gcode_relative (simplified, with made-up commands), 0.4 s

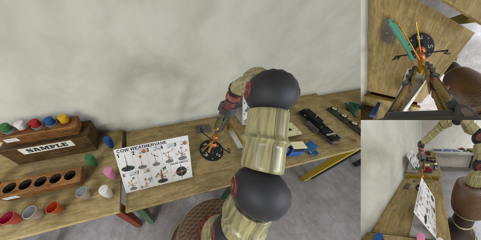R 524 -258 1026, -6 21 -98, -94 -33 -1, 23. Base. Camera 52 161 1741, 64 -22 -74, -33 -94 0

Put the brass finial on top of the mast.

G91 G1 X-3.1 Y0.2 Z0.0 A0.1 B0.2 C-46.6 S13.1
